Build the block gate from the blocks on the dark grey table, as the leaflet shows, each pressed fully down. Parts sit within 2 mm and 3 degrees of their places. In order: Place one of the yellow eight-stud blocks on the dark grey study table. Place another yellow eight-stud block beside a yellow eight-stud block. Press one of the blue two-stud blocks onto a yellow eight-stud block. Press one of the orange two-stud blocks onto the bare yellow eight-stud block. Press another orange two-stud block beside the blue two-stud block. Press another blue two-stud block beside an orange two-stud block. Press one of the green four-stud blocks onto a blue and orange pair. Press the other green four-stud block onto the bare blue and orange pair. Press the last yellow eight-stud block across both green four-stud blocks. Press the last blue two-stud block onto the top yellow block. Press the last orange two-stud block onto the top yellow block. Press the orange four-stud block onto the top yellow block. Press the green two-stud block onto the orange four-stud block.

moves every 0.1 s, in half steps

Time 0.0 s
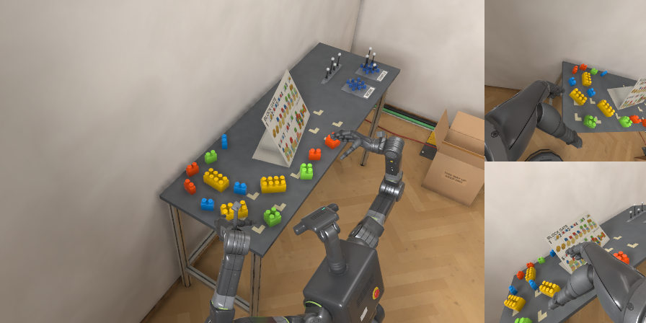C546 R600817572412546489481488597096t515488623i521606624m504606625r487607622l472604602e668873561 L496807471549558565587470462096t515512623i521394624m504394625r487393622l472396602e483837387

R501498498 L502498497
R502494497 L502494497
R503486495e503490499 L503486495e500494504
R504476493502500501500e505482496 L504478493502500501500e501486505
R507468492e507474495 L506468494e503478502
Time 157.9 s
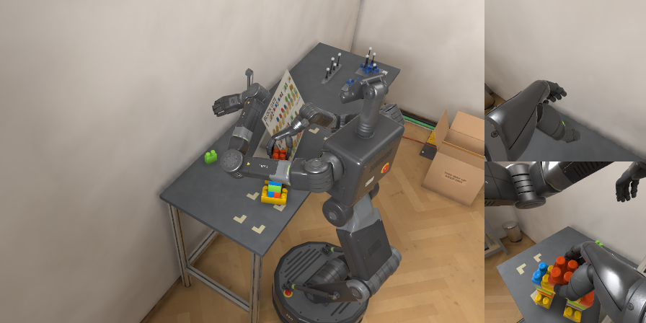C546 R540832573490585448401498516050t515514624i521579625m504580625r487579622l473576610e619840633 L484805625486580559598503520080t516501625i521406626m504406626r487405621l473408608e494805536

R500502500496504500500
R500504500
R502506501
R503510499
R503514499
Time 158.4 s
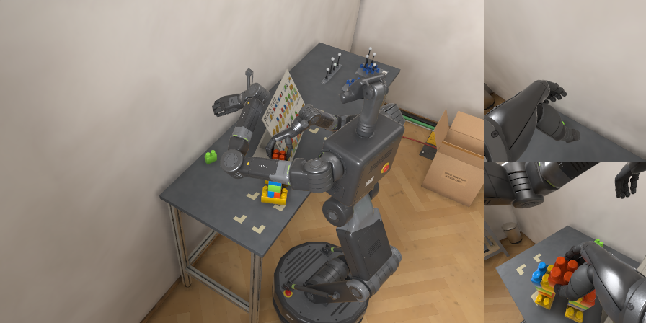C546 R540834573489584447402498518050t515514624i521579625m504580625r487579622l473576610e621841632 L484805625486580559598503520080t516501625i521406626m504406626r487405621l473408608e494805536

R503516499
R503514499
R503512499
R503510499
R503506499
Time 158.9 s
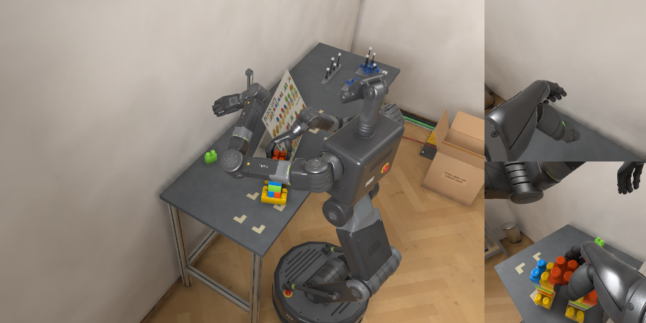C546 R540838573488584447402498518050t516514624i521579625m504580625r487579622l473576610e623843631 L484805625486580559598503520080t516501625i521406626m504406626r487405621l473408608e494805536

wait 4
R503502499t500513498i500493499m500497499r501498500
R503500499t499500500i500499500m500499500r500500501
Rt500499500i500501500m500501500r500501500l500501500
Rt500499500i500501500m500502500r500502500l500502500
Rt500499500i500502500m500503500r500503499l500503500
Rt500498500i500503500m500503500r500503500l500504500
Rt500491500i500509500m500508500r500508500l500509500
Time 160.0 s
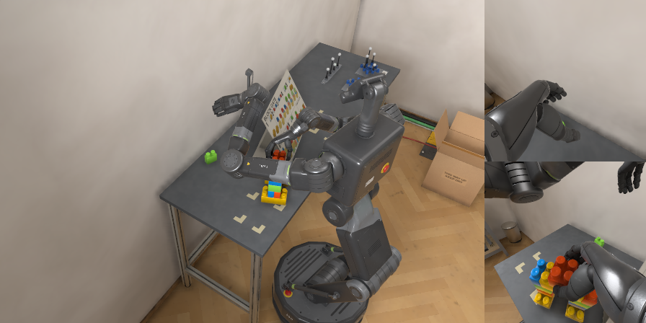C546 R540838573489584447402498518057t516511624i521583625m504583625r487583622l472580610e623843631 L484805625486580559598503520080t516501625i521406626m504406626r487405621l473408608e494805536

Rt500487500i500513500m500512500r500512500l500512499
Rt499489500i500509500l501510498
Rm500505500l500507498
R503492499t500499500l500505498 L501502498
R503466499 L493520501500496500500
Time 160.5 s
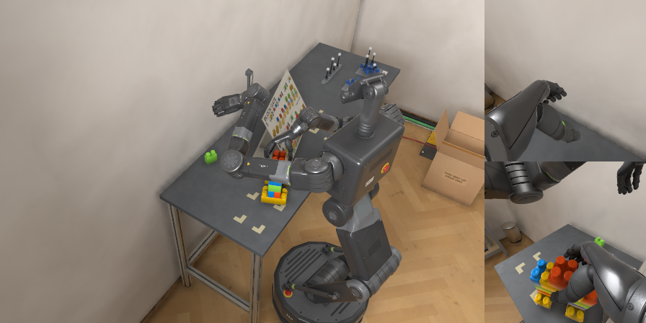C546 R540837573489584447402498518080t515499624i521594625m504594625r487594622l473594607e623843631 L484805625485580559598503521080t516501625i521406626m504406626r487405621l473408608e494805536

R503440503 L484544501500490500500
R509438528 L472572503501482498500
R518450557 L464590501501476498500
R532476583 L459596494501470498500e512538497
R543496593 L458592487501468498500e512534497
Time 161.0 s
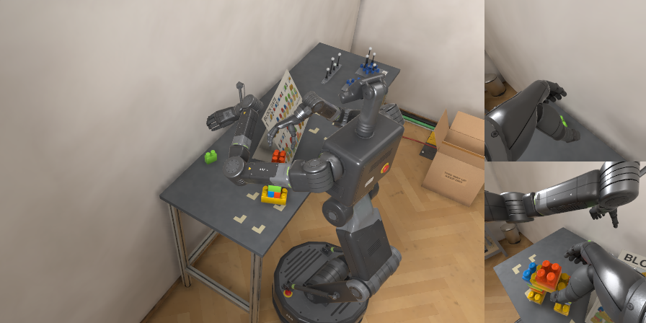C546 R544826586489584447402498518080t515499624i521594625m504594625r487595622l472596607e624836638 L474827624475580555592501540080t516501625i521406626m504406626r487405621l473408608e497814535

R559502591 L460594482500472500500e513536495
R569496585 L466598482500478500500e515540491
R573496580 L469602481500484500500e516540490
R571496579 L474600484503488499500e516538490
R567500584e600484509 L480592486503490499500e517534492
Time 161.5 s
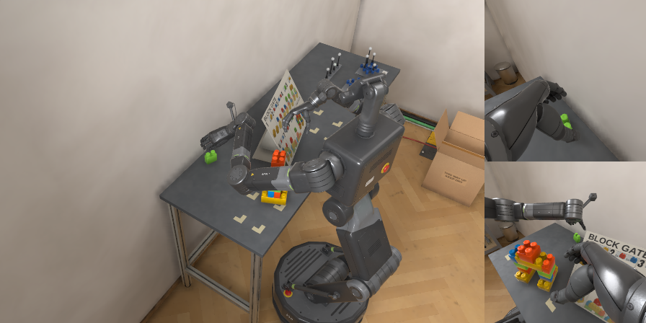C546 R563825609488584447402498518080t515499624i521594625m504594625r487595622l472596607e651833645 L465854621467580551584500555080t516501625i521406626m504406626r487405621l473408608e501824532

R563504587e594484502 L485580491500492500500e516528499
R560508589 L494556495
R558508589 L499536497
R549510571 L501514498
R536510550
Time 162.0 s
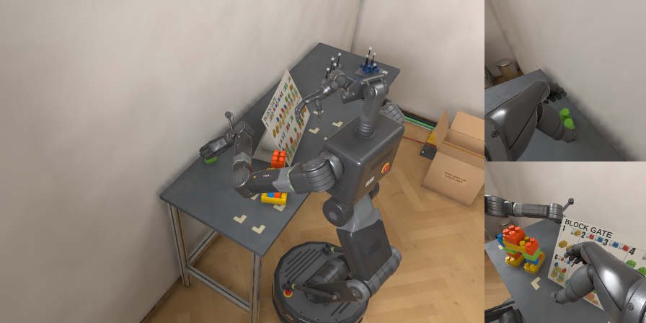C546 R578828630488584447402498518080t515499624i521594625m504594625r487595622l472596607e673828644 L463865620466580550582500557080t516501625i521406626m504406626r487405621l473408608e504829532

R520506524
hold
hold
hold
hold
hold
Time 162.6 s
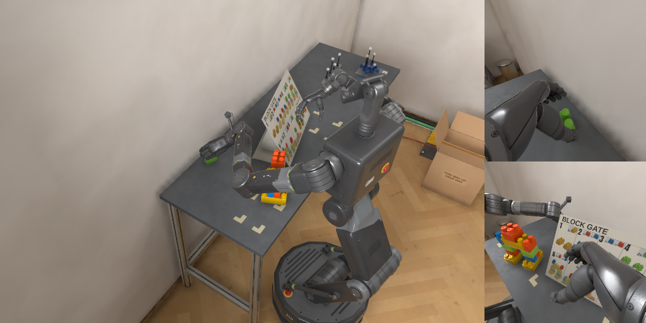C546 R580829632489584447402498518080t515499624i521594625m504594625r487595622l472596607e676827643 L463865620466580550582500557080t516501625i521406626m504406626r487405621l473408608e503829532

hold
hold
hold
R498498495
hold
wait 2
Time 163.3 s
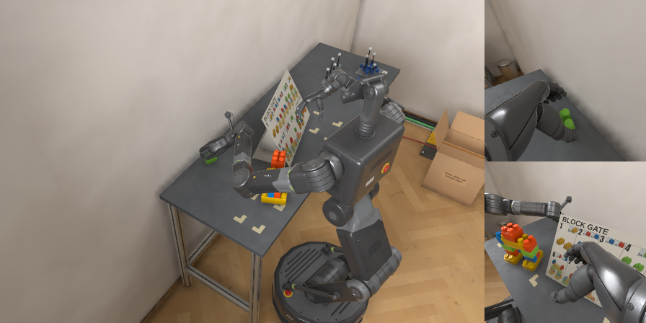C546 R579829632489584447402498518080t515499624i521594625m504594625r487595622l472596607e676828644 L463865620466580550582500557080t516501625i521406626m504406626r487405621l473408608e503829532

L501524498t499495500i500504500m500505500r500507500l500507501
L501548498500498500500t499490500i500510500m500510500r500512500l500512501
L501560498t500489500i500511500m500511500r500513500l499511500
L499552497t500489500i500511500m500512500r500512500l499506499
L501536498t500490500i500505500m500505500r500505500l499500499
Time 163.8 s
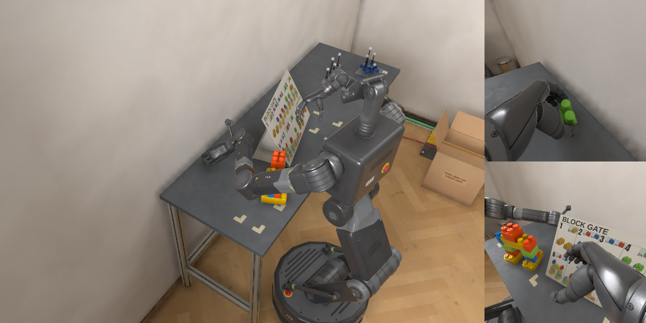C546 R579829632489584447402498518080t515499624i521594625m504594625r487595622l472596607e676828644 L463877620466580549582500557054t515489625i521419626m504419626r487420621l472421609e507833533

L501516498t500497500i500505500m500506500r500504500l500500499
Lt500495499i500504499m500503499r500504500l500502500
L500502496t501477496i499514498m500508498
Lt503459489i499521496m501511497
Lt503456486i499523495m501512497
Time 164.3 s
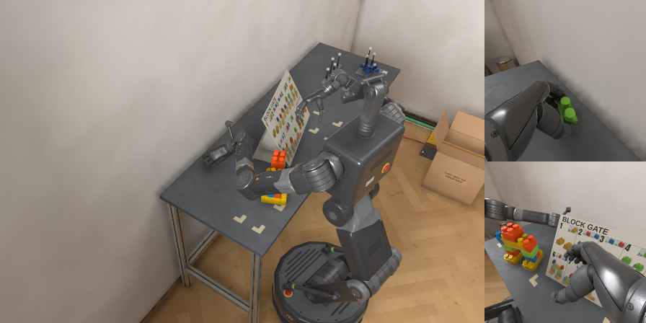C546 R579829632489584447402498518080t515499624i521594625m504594625r487595622l472596607e676828644 L463878620466580549582500557049t516485624i521421625m504421625r487425621l472423609e508834533

Li499525494m501515496r500502500l500502500
Lt503463489i499523495m500515497r500504500l500504500
L499496497t502470493i500519497m500513498
L499482497t501477495i500515498m500510498e492488498
L501464498500502500500t500484497i500512498m500508498e485484493
L510444493502514501500t500488499i500510499m500507499e476484471
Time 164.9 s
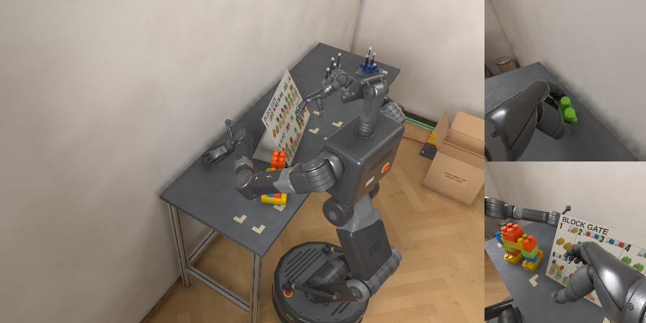C546 R579829632489584447402498518080t515499624i521594625m504594625r487595622l472596607e676827643 L463875620466580549582500557050t515486624i521421625m504420626r487429621l473427609e506832533

L522434486500528500500t500491499i500508499m500506499e469484448
L529432480500536500500t500488499m500506499e465480438
L531436481500538500500t501482498i500509499m500507499
L530442483500540500500t501477496i499512498m500508498
L527444484501540498500t501476495i499513498
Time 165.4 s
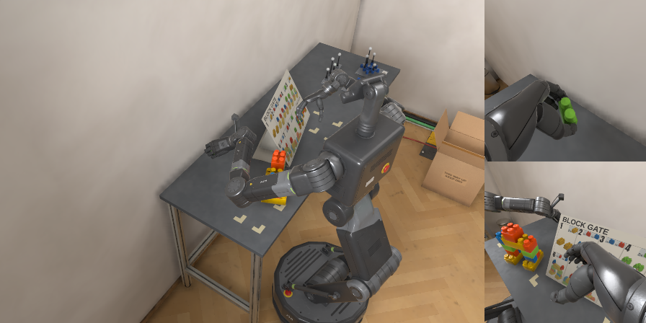C546 R579829632489584447402498518080t515499624i521594625m504594625r487595622l472596607e676828643 L470859616482580557595501530050t515487624i521422625m504421626r487429621l473427609e498827518

L530446483501540498500t501477496
L531446481502540501500
L531448481502540501500t501478496e480464449
L531450481500538500500
L533450482500538500500
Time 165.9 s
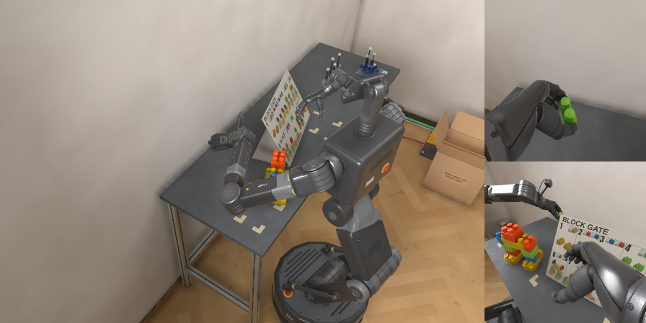C546 R579829632489584447402498518080t515499624i521594625m504594625r487595622l472596607e676828644 L479846612503580560600501494050t515486624i521422625m503421626r487429621l473427609e492819504

L533454482501540498500t501479497i500512499
L533454480501540498500
L534456478500540500500
L535458477500540500500
L537462477500540500500t501480497i500512498
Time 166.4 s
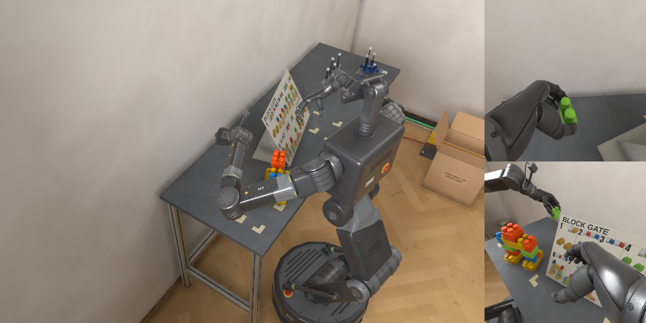C546 R579829632489584447402498518080t515499624i521594625m504594625r487595622l472596607e676828644 L489835606524580555591500459050t515486624i521421626m503421626r487429621l473427609e489811492

L538464476500540500500
L540464475501540498500t500481497
L541462473501540498500i500511498
L545462470500540500500e500468471
L549462465500538500500e501468470
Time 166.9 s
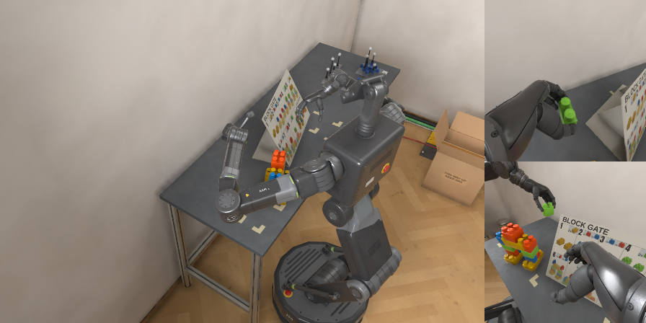C546 R579829631489584447402498518080t515499624i521594625m504594625r487595622l472596607e676828644 L500825599542580543571500429050t515487624i521422625m504421625r487429621l473427609e489803484

L555462462500538500500t501479497i499512499
L561462458500540500500
L565462455500540500500
L561470458501540498500
L554478463499540497500
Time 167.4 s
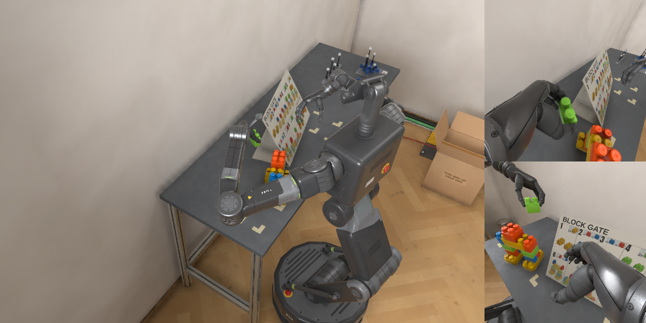C546 R579829631489584447402498518080t515499624i521594625m504594625r487595622l472596607e676828644 L516816587554580526542501409050t515487624i521421626m503421626r487429621l473427609e490798476

R500498500 L550484468498540499500t501480497
L546488473500540500500
L542494475500540500500
L541498477500540500500t501481497i500511498
L541500479498540499500
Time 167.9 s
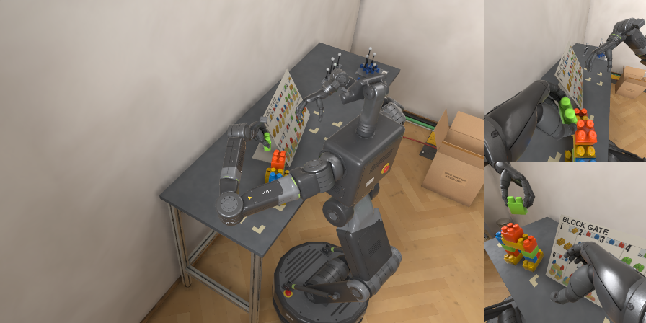C546 R579829631489584447402498518080t515499624i521594625m504594625r487595622l472596607e676828644 L527814579560580505507501400050t515487624i521422626m503421626r487429621l473427609e490799478

L541504479498540499500
L535514481500536500500
L529522485500528500500t502480497
L518528491500516500500t502479497i500512499
L506528496500506500500i500512498
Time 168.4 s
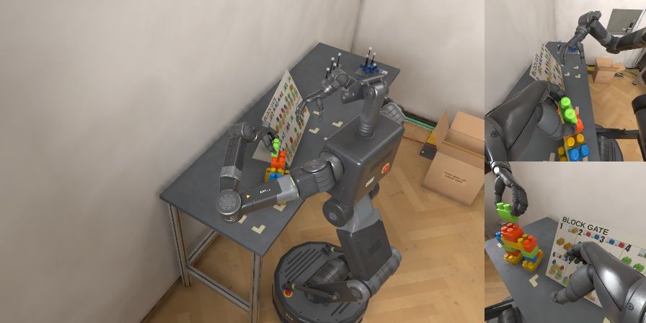C546 R579829632489584447402498518080t515499624i521594625m504594625r487595622l472596607e676828644 L535818574559580488480500402050t515487624i521421626m503421625r487429621l473427609e489803482

L501520498
L500506500
hold
hold
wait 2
L502502501498498499500
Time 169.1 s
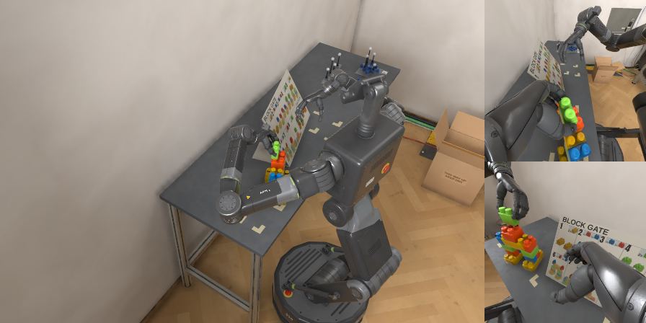C546 R579829632489584447402498518080t515499624i521594625m504594625r487595622l472596607e676828644 L535821574559580488479500402050t515487624i521422625m504421625r487429621l473427609e489804482

L501506503
L502508501
L502508501
L501510498
L501512498
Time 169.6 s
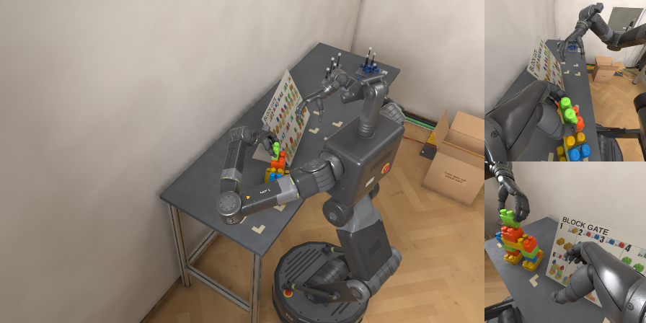C546 R579829632489584447402498518080t515499624i521594625m504594625r487595622l472596607e676828644 L536823574559579488480500402050t515487624i521422625m504421625r487429621l473427609e490805482

L500514500e501496494
L500516500e501498494
L498514499500498500500
L501510498
L501504498
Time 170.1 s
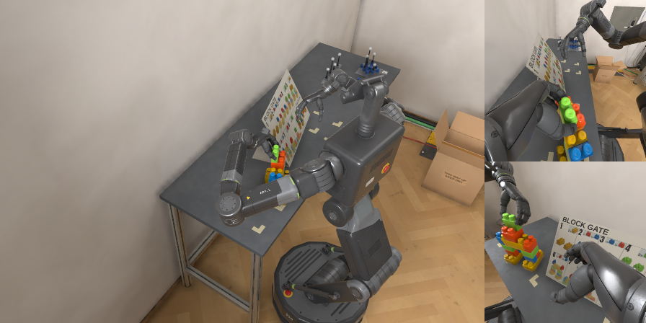C546 R579829631489584447402498518080t515499624i521594625m504594625r487595622l472596607e676828644 L536827574560579488481500402050t516487624i521422625m504421625r487429621l473427609e490805481

hold
Lt500478496
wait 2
Lt500489499i500506500m500504500
L501500498t500501500i500501500m500501500
Li500499500m500499500r500499500l500499500
Lt500501500i500499500m500498500r500498500l500498500
Lt500501500i500498500m500498500r500497500l500497500
Lt500502500i500497500m500497500r500496500l500496500
Lt500508500i500492500m500492500r500487500l500487500
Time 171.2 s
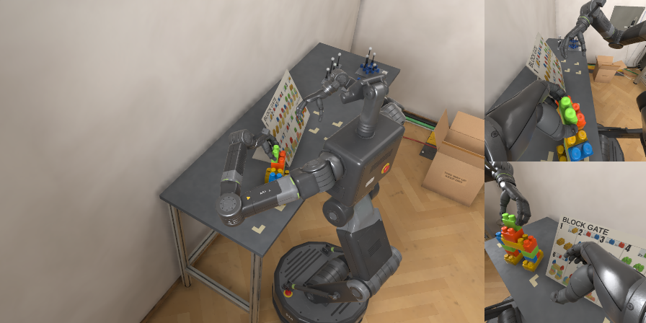C546 R579829631489584447402498518080t515499624i521594625m504594625r487595622l472596607e676828644 L536827574559580488481500402057t516490624i522418626m504418626r487425621l473423609e490805481

L502498501t499512500i500487500m500488500r500482501l500484499
Li499489500m500489500r500483500l500487498
Lr500490500
L500492500t500501500l500496498
L501466498
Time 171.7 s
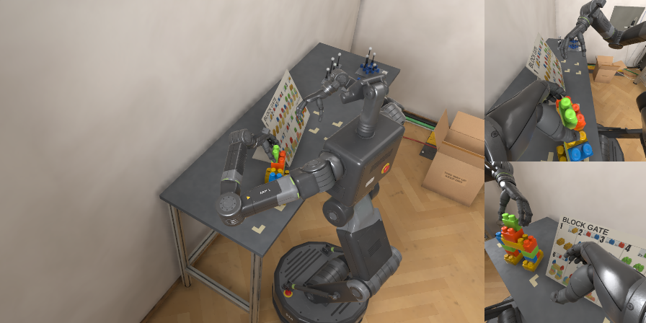C546 R579829631489584447402498518080t515499624i521594625m504594625r487595622l472596607e676828644 L536826574560579488481500402080t515501624i521406626m504405626r487406622l473408608e490805481

L497440497
L476434489
L453446478
L431474464
L416500452
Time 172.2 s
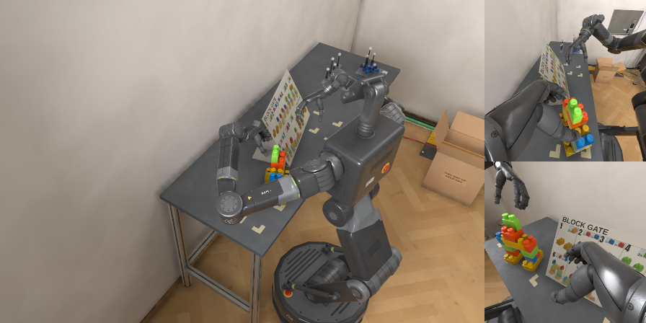C546 R579829632489584447402498518080t515499624i521594625m504594625r487595622l472596607e676828644 L524814569559580488481500402080t515501625i521405626m504405626r487406622l473408608e490800479

L410516447
L411518450
L425514457
L445510466
L472506480
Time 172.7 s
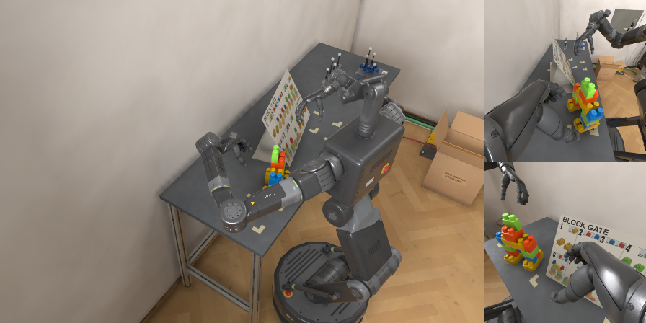C546 R579829631489584447402498518080t515499624i521594625m504594625r487595622l472596607e676828644 L505818558560579488481500402080t515501625i521405626m504405626r487406622l473408608e493798470

L493502492
hold
hold
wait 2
L502498501
L504498502
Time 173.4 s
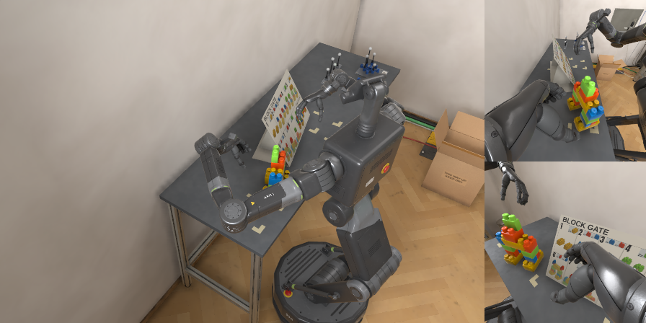C546 R579829631489584447402498518080t515499624i521594625m504594625r487595622l472596607e676828644 L504818558559579488481500402080t515501625i521405626m504405626r487406622l473408608e493798469

hold
hold
hold
hold
hold
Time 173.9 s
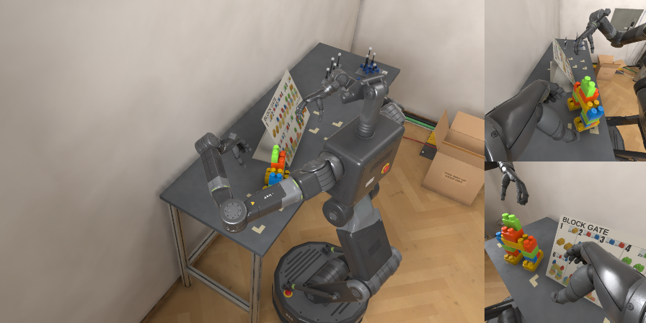C546 R579829631489584447402498518080t515499624i521594625m504594625r487595622l472596607e676828644 L505818558559579488481500402080t515501625i521405626m504405626r487406622l473408608e493798469

hold
hold
hold
hold
hold
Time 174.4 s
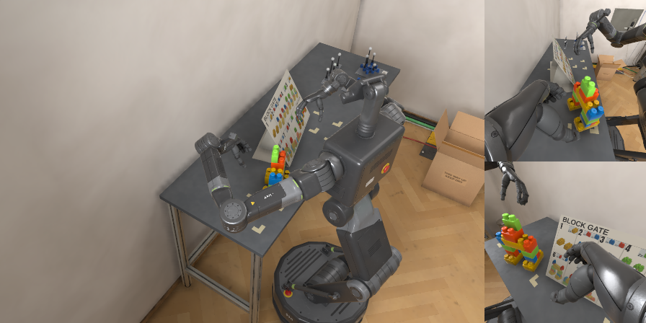C546 R579829631489584447402498518080t515499624i521594625m504594625r487595622l472596607e676828644 L505818558559579488481500402080t515501625i521405626m504405626r487406622l473408608e493798469

done
